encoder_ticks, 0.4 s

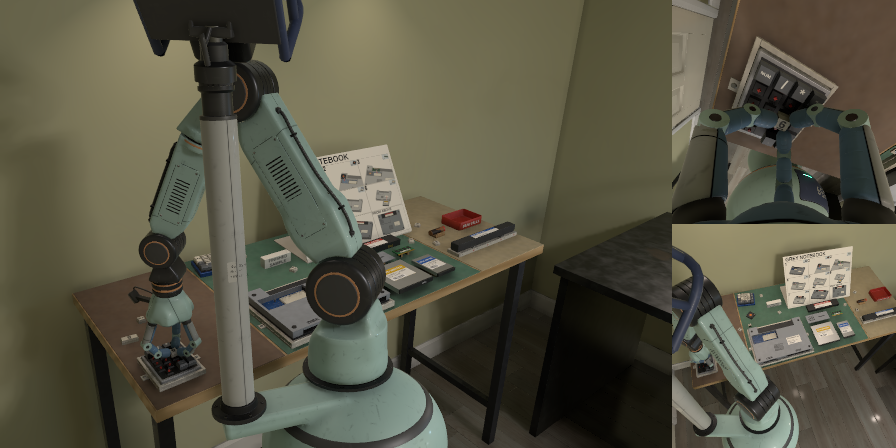R joints -53 23 130 -16 23 139, 205 293 886, 0 -1 -100, 30 -95 1, 16, tips 0 -17 133, 14 8 133, -14 8 133. Torso joints 283. Base. Camera -849 326 1617, 86 -32 -39, -33 -94 3
1449,2311,3529,1869,2313,3633,16,0,-17,133,14,8,133,-14,8,133,283,0,0,2048

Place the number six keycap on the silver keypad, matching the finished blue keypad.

1452,2309,3533,1877,2308,3652,1,0,-16,132,9,7,130,-9,7,130,283,0,0,2048
